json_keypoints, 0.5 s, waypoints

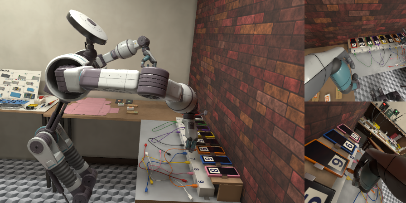R 704 -216 104, -5 10 -99, -5 -99 -10, 0, tips 23 49 134, 28 65 136, 9 56 79. L 454 484 419, -34 -48 -81, -91 -6 42, 9, tips 24 -37 133, 26 -80 135, 9 -54 93. Base. Camera 435 -1366 707, 4 96 -28, 100 -2 6
{"right": {"points": [710.4, -228.1, 222.9, 704.7, -205.7, 104.8, 703.8, -225.6, 102.7], "thumb": [23.5, 48.5, 133.8], "index": [27.7, 65.4, 135.8], "middle": [8.9, 55.8, 78.8]}, "left": {"points": [494.7, 541.7, 515.8, 440.3, 482.9, 425.2, 467.0, 484.6, 412.9], "thumb": [24.2, -37.0, 133.2], "index": [26.0, -79.7, 134.9], "middle": [8.7, -54.1, 92.6]}, "base": [0.0, 0.0, 0.000]}

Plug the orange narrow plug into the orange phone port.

{"right": {"points": [726.0, -228.8, 223.6, 720.3, -206.4, 105.4, 719.3, -226.3, 103.4], "thumb": [28.7, 72.4, 118.6], "index": [32.9, 43.4, 119.6], "middle": [9.0, 55.7, 79.2]}, "left": {"points": [494.6, 541.4, 516.0, 440.4, 482.7, 425.3, 466.7, 484.4, 413.1], "thumb": [24.4, -37.5, 133.1], "index": [25.3, -80.3, 134.7], "middle": [8.7, -54.1, 92.8]}, "base": [-0.3, -0.1, -0.001]}
